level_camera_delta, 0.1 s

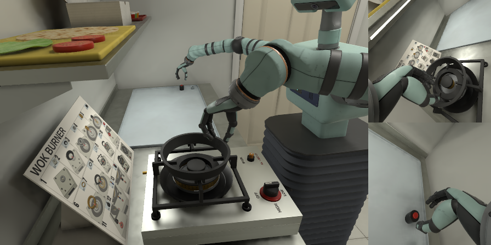R -34 450 1498, 0 100 -1, -83 0 56, 44, tips 13 11 104, 20 68 106, 5 68 106. L 70 281 457, 0 100 0, 88 0 -48, 22, tips 13 -22 104, 20 -56 105, 5 -56 105. Base. Camera 537, -2 47 88, 100 4 0

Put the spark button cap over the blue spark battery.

R499508499500500500501t499500500i500500500 L500500500500500500499t500499499i500500500m500500500 B500500500
